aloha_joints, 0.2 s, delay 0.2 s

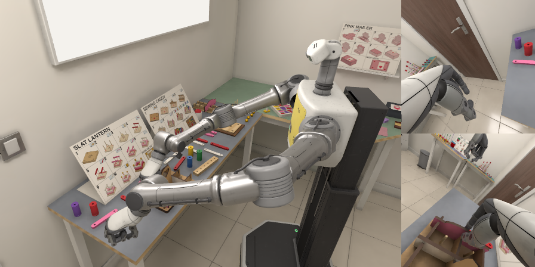R joints 70 1 -58 53 66 -49 -9, 717 226 874, 3 8 -100, 39 92 8, 0, tips 17 40 134, 18 58 136, 7 48 68, -11 39 69. L joints 81 81 -98 72 -97 41 -137, 702 549 972, 1 0 -100, -90 -43 0, 6, tips 17 -34 123, 18 -67 124, 7 -47 80, -11 -43 71. Torso joints 728. Base. Camera 384 1064 1720, 12 -84 -52, -99 -16 2
[1.416, 1.416, -1.706, 1.256, -1.686, 0.714, -2.390, 0.06, 0.017, -0.034, 0.123, 0.018, -0.067, 0.124, 0.007, -0.047, 0.080, -0.011, -0.043, 0.071, 1.229, 0.012, -1.016, 0.928, 1.160, -0.862, -0.164, 0.00, 0.017, 0.040, 0.134, 0.018, 0.058, 0.136, 0.007, 0.048, 0.068, -0.011, 0.039, 0.069, 0.728, 0.000, 0.000, 0.000]

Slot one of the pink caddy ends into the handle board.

[1.416, 1.417, -1.706, 1.258, -1.687, 0.715, -2.389, 0.06, 0.017, -0.034, 0.123, 0.018, -0.066, 0.124, 0.007, -0.047, 0.080, -0.011, -0.043, 0.071, 1.228, 0.012, -1.017, 0.928, 1.159, -0.861, -0.163, 0.03, 0.016, 0.035, 0.134, 0.017, 0.064, 0.136, 0.007, 0.048, 0.069, -0.011, 0.040, 0.069, 0.728, 0.000, 0.000, 0.000]
